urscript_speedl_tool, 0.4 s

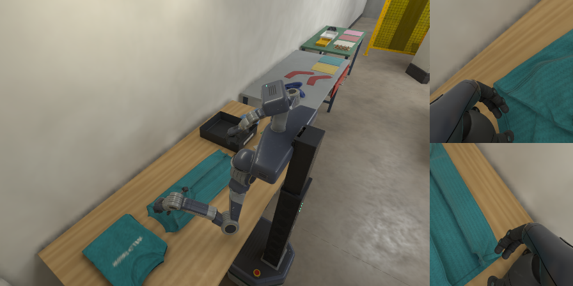R 117 1036 1240, 1 100 1, -99 0 17, 35, tips 15 22 124, 24 72 126, 6 72 126, -10 40 66, -22 39 60. L -277 1127 763, -2 100 2, 82 3 -58, 26, tips 15 -26 124, 24 -67 125, 6 -67 126, -10 -40 66, -21 -39 60. Base. Camera 1987, 0 64 77, 100 0 0

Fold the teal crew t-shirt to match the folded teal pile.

speedl(in_tool([-0.011, -0.008, 0.001, -0.01, 0.00, 0.00]), a=5) # right
rq_move(163) # right
set_thumb([0.000, 0.000, 0.000]) # right
set_index([0.000, 0.000, 0.000]) # right
set_middle([0.000, 0.000, 0.000]) # right
set_ring([0.000, 0.000, 0.000]) # right
set_little([0.000, 0.000, 0.000]) # right
speedl(in_tool([0.012, 0.003, -0.007, 0.00, -0.01, 0.00]), a=5) # left
rq_move(186) # left
set_thumb([0.000, 0.000, 0.000]) # left
set_index([0.000, 0.000, 0.000]) # left
set_middle([0.000, 0.000, 0.000]) # left
set_ring([0.000, 0.000, 0.000]) # left
set_little([0.000, 0.000, 0.000]) # left
set_base([-0.082, -0.212, 0.004])
